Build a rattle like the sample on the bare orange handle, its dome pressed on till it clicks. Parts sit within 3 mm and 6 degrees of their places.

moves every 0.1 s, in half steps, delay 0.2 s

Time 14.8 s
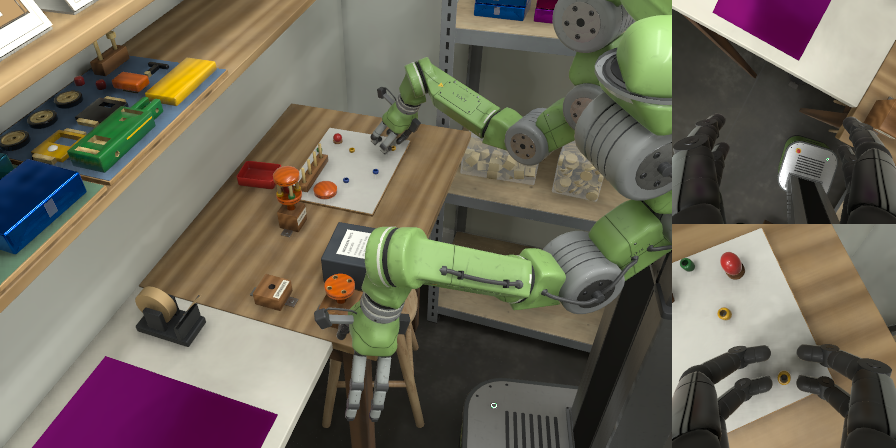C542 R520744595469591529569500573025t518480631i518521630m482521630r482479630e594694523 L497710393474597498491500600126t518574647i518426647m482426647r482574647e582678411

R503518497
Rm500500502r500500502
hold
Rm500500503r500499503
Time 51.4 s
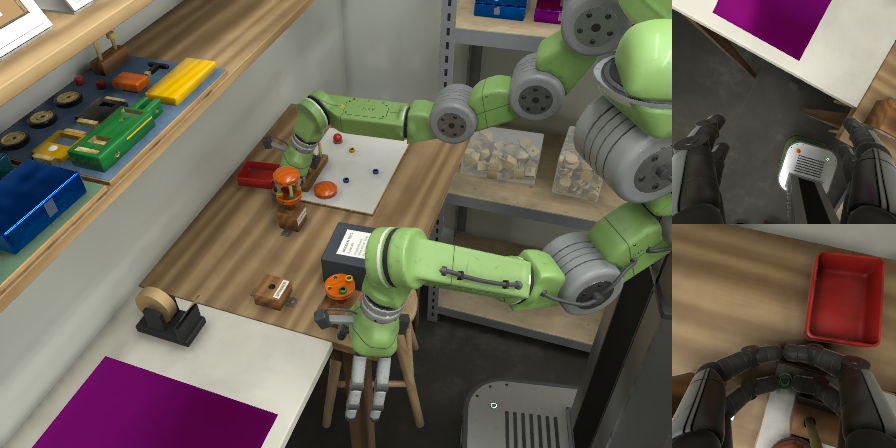C542 R452744551457590502508502600000t518492631i518506631m482515630r482486630e552679527 L497710393474597498491500600126t518574647i518426647m482426647r482574647e582679411

Rt500500498i500496497m500497499r500503499
R502496499t500501498i500495497m500496499r500504499
R504492498e502508499
R502488499
R500486500
R497476503503500501500
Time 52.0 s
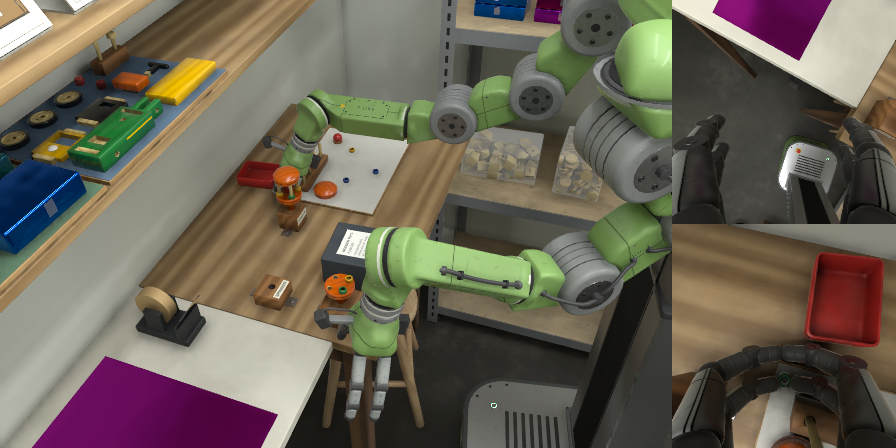C542 R452743551457590502508502600000t518492630i518505630m482514630r482487630e552680527 L497710393474597498491500600126t518574647i518426647m482426647r482574647e582679411

R498468505
R498460505504500498500
R496458506
R497474503
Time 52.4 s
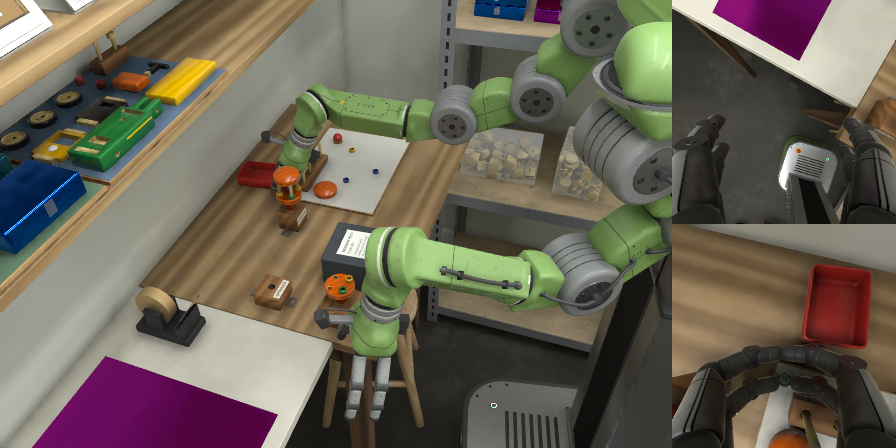C542 R451737552457590503508500600000t518492630i518505630m482514630r482487630e552679527 L497710393474597498491500600126t518574647i518426647m482426647r482574647e582679411

R501490502
hold
Rt500501499i500497498
hold
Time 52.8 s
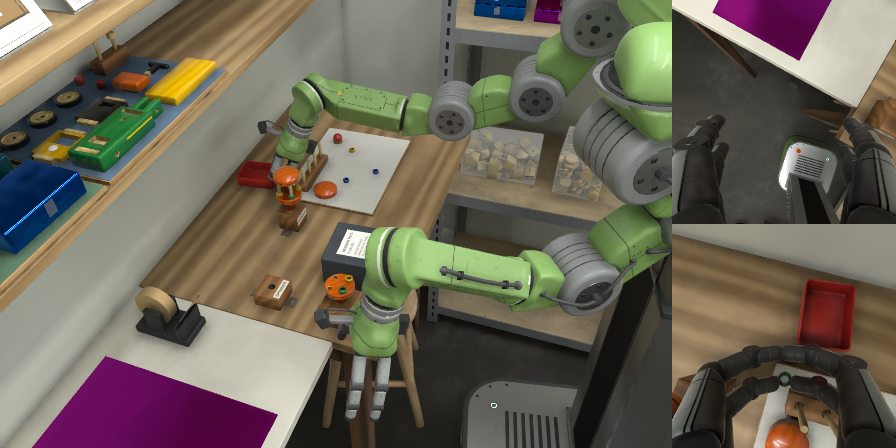C542 R450734553458591504508500600000t518492630i518505630m482514630r482487630e551677528 L497710393474597498491500600126t518574647i518426647m482426647r482574647e582679411

R502498499
hold
hold
hold
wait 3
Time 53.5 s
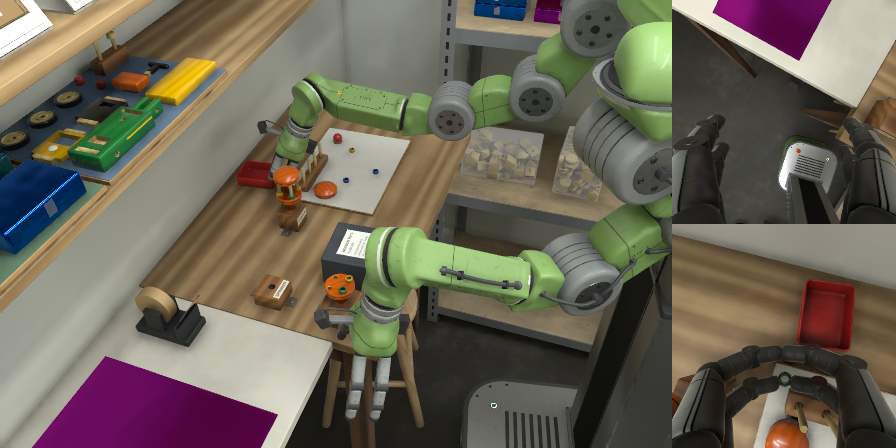C542 R450733553458591504508500600000t518492630i518505630m482514630r482487630e551677528 L497710393474597498491500600126t518574647i518426647m482426647r482574647e582679411

hold
hold
Ri500498499
hold
hold
